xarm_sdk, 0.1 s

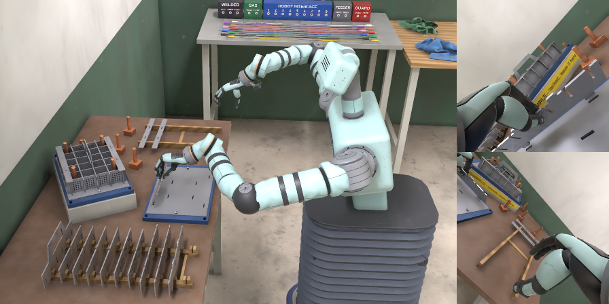R 496 -321 167, 14 0 -99, 99 0 14, 52, tips 13 7 105, 18 72 105, 3 72 105. L 691 39 75, 44 5 -90, -89 -12 -44, 0, tips 13 -32 104, 17 -42 105, 4 -44 105. Base. Camera 353 1553 1105, 6 -85 -52, -100 -8 0
right.set_servo_cartesian([496.1, -320.8, 167.4, 171.9, -0.2, 90.1])
right.set_gripper_position(552)
right.move_thumb(12.7, 7.1, 104.6)
right.move_index(17.6, 72.0, 105.3)
right.move_middle(3.4, 72.1, 105.2)
left.set_servo_cartesian([690.7, 38.9, 74.9, -153.8, -0.5, -82.7])
left.set_gripper_position(0)
left.move_thumb(12.6, -31.7, 104.4)
left.move_index(16.9, -41.6, 105.2)
left.move_middle(3.7, -44.0, 105.5)
base.move(0.0, 0.0, 0.0)

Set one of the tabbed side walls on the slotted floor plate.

right.set_servo_cartesian([496.1, -320.5, 167.5, 171.9, -0.1, 90.1])
right.set_gripper_position(551)
right.move_thumb(12.8, 7.1, 104.6)
right.move_index(17.6, 72.1, 105.3)
right.move_middle(3.4, 71.9, 105.1)
left.set_servo_cartesian([690.8, 38.7, 74.3, -153.7, -0.5, -82.7])
left.move_thumb(16.0, -47.6, 98.4)
left.move_index(16.6, -36.3, 103.1)
left.move_middle(3.9, -40.6, 104.0)
base.move(0.0, 0.2, 0.0)
